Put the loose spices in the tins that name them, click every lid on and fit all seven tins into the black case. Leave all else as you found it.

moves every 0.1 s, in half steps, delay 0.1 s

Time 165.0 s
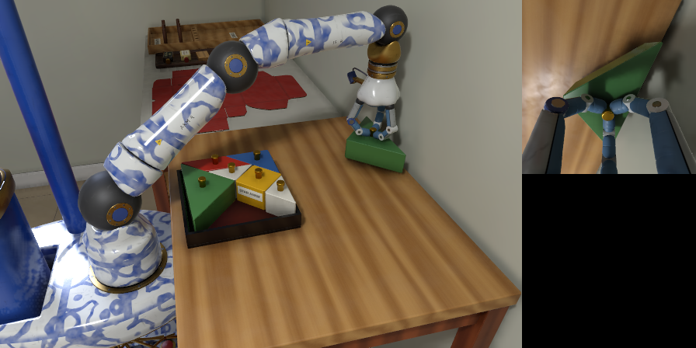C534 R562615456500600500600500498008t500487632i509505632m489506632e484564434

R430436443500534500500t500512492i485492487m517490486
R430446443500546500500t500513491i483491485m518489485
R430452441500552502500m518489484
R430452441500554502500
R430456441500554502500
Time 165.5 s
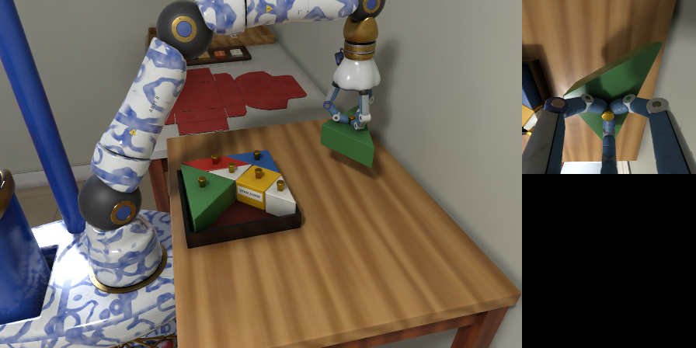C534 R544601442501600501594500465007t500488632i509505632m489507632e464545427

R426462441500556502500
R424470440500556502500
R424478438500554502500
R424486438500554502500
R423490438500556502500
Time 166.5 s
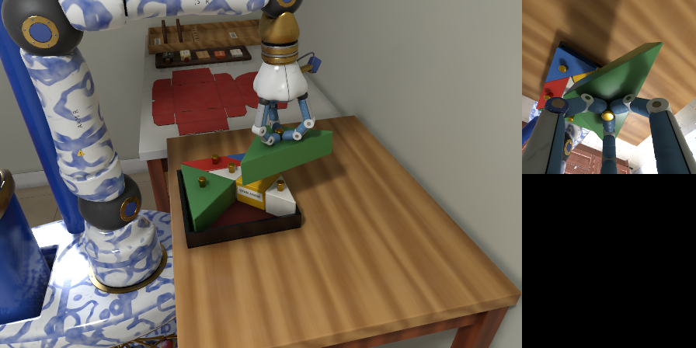C534 R504592409501600501522501402007t500488632i509505632m489507632e426532385

R428540441498526502500e433526434
R453548460
R479544484500504502500
R494526497
Rt500513490i483492486m519490484
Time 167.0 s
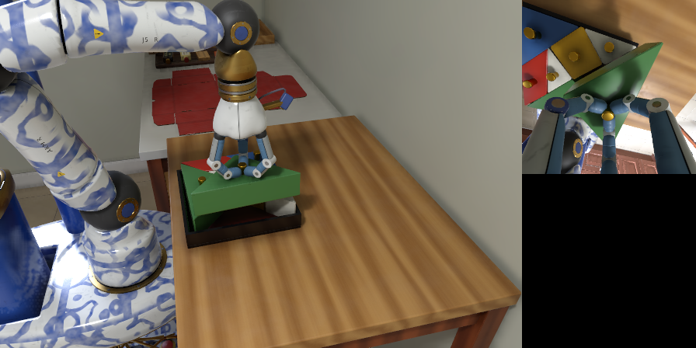C534 R489602397500600500502500400007t500488632i509505632m489506632e412537370

hold
hold
hold
hold
R498502502498502502500
R497506504495504503500
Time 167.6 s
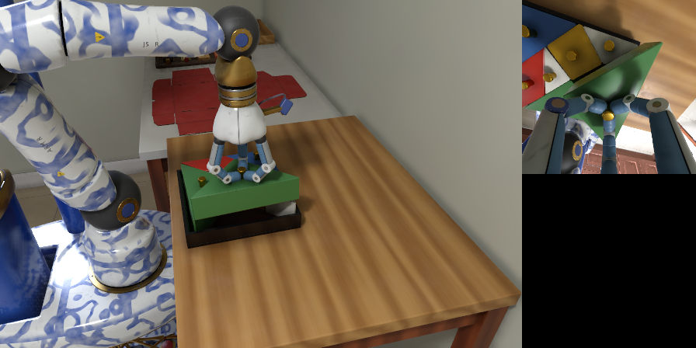C534 R489603397500600500502500400007t500488632i509505632m489507632e412537370

R499508504
R500508502
R500508500
R500508500
R498508502
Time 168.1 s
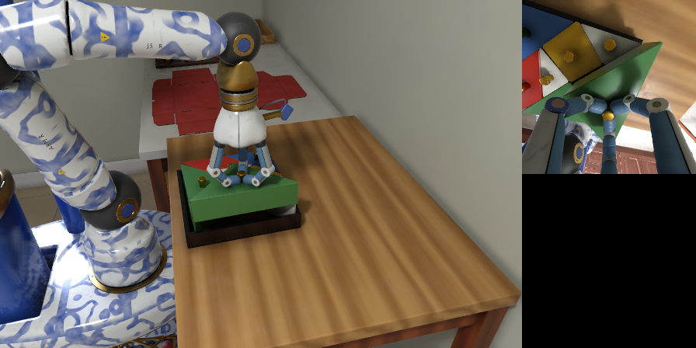C534 R489606397498600498500498400007t500488632i509505632m489507632e413536372

R497508504
R497508506
R497508506
R497508504
R497510504
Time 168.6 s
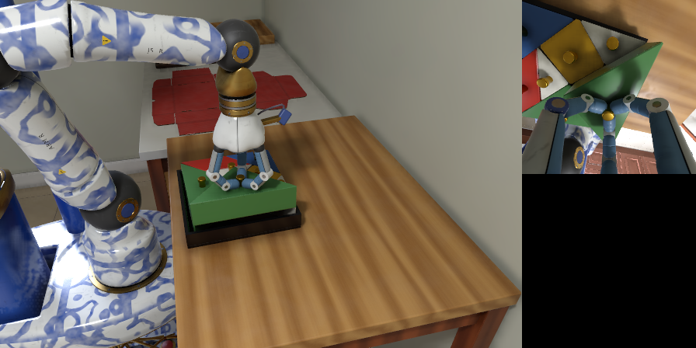C534 R488608398498600498500498400007t500488632i509505632m489507632e413536372

R499510504
R500508502
R500508500
R500510500
R500510500i483493487m519490483e503502494
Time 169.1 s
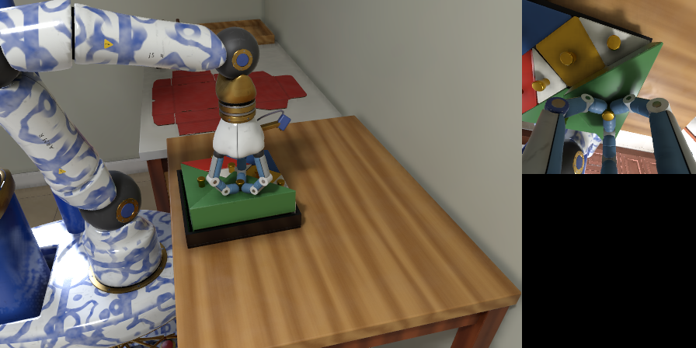C534 R488611398498600498500498400007t500488632i509505632m489507632e413536373

R500508500
R500506500
R500502500
hold
hold
R500500500
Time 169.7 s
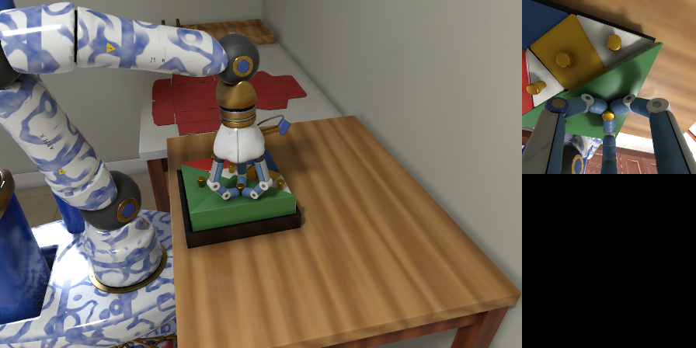C534 R488613399498600498500498400007t500488632i509506632m489507632e414536372

R500502498
R500510498
R500518498
R500520500
R500518500498500500500
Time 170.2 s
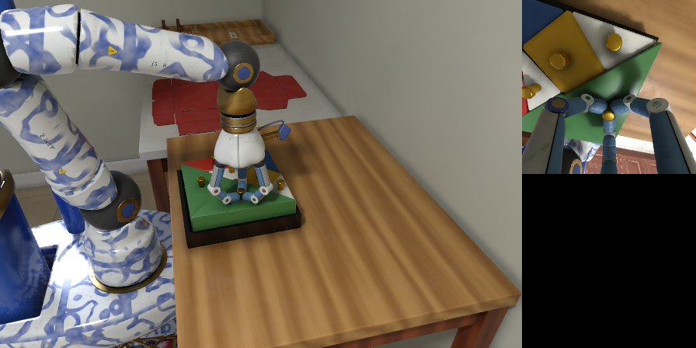C534 R488616398498600498500498400007t500488632i509506632m489507632e414536373

R500512498
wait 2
R500504498t500507495i491496494m511494492
R500502498t500501500i499500500m501500500
R500500498t500499500i501500500m499500500
R500498498t500498500i502501500m499501500
R500496498t500498500i502501500m498501500
R500490500t500498500i502502500
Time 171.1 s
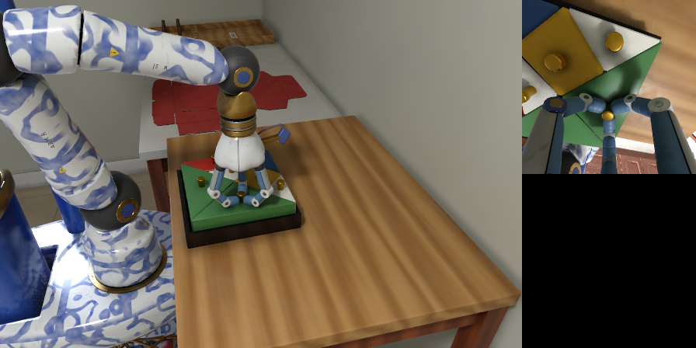C534 R488618398499600497500497400012t500485632i510506632m488508633e414536373

R500476500t500491500i508505500m492504500
R500462500t500484500i513507500m487507499
R498458500t500484500i514507500m487507500e494504487
R498456500502500500500t500492500i510505500m492505500
R500440500502500498500
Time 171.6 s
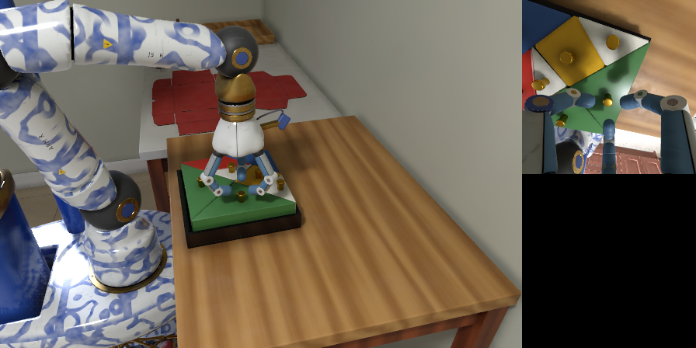C534 R488609398499600497500497400042t500469633i523513632m475514632e413536372

R500422500502500498500t500501500
R500412500e499502496
R500414500502500500500
R500434502502500500500
R500456502
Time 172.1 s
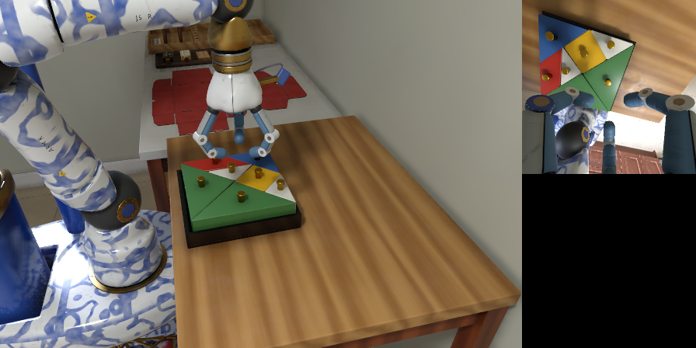C534 R488588398500600500500500400046t500469632i527515632m473516632e412537370

R500478500
hold
hold
hold
hold
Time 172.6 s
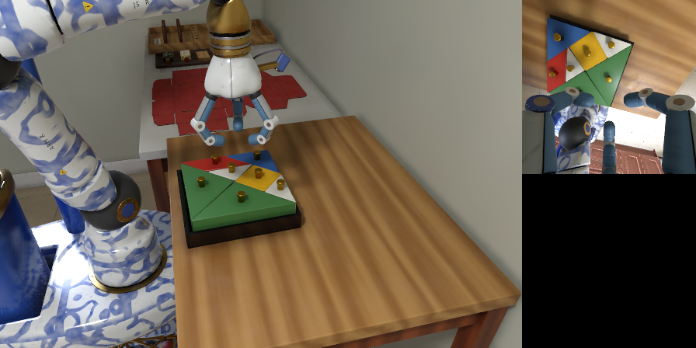C534 R488584398500600500500500400046t500469632i527515632m473516632e413536371

hold
hold
hold
hold
hold
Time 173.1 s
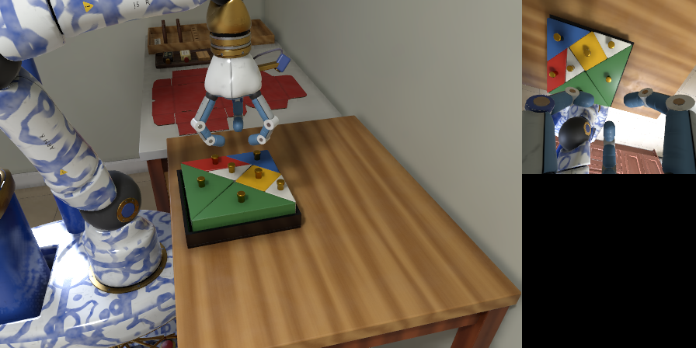C534 R488584398500600500500500400046t500469632i527515632m473516632e413536371

done
